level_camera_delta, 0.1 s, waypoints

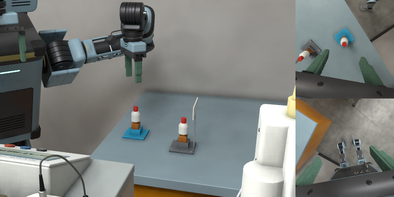R -394 225 935, 0 100 0, -84 0 -54, 110. L -50 340 1172, 0 100 1, -42 -1 91, 70. Base. Camera 561, 0 34 94, 100 1 0

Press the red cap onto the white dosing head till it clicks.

done
